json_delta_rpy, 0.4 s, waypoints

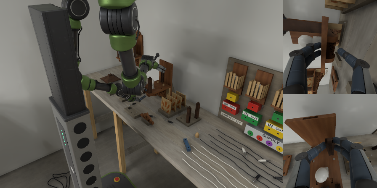R 630 156 1085, 81 -4 -58, -4 -100 0, 13, tips 0 -16 144, 12 15 146, -12 15 146. L 492 199 914, 99 -1 -14, -14 0 -99, 40, tips 0 29 146, 12 -28 147, -12 -28 147. Base. Camera -337 -934 1711, 50 71 -50, 81 -59 -3

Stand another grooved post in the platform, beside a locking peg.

{"right": {"position": {"x": -17.4, "y": 95.6, "z": -17.0}, "rotation": {"roll": 0.0, "pitch": 0.0, "yaw": -1.2}, "grip": 0.00, "thumb": {"thumb_x": 0.0, "thumb_y": 26.1, "thumb_z": -13.0}, "index": {"index_x": 0.0, "index_y": -25.0, "index_z": -12.0}, "middle": {"middle_x": 0.0, "middle_y": -22.8, "middle_z": -10.9}}, "left": {"position": {"x": -3.3, "y": 0.5, "z": -8.4}, "rotation": {"roll": 0.5, "pitch": 1.9, "yaw": 0.0}, "grip": 0.20, "thumb": {"thumb_x": 0.0, "thumb_y": 0.0, "thumb_z": 0.3}, "index": {"index_x": 0.0, "index_y": 16.0, "index_z": -5.0}, "middle": {"middle_x": 0.0, "middle_y": 17.4, "middle_z": -5.1}}, "base": {"forward": -0.1, "left": -0.3, "turn_left": 0.0}}
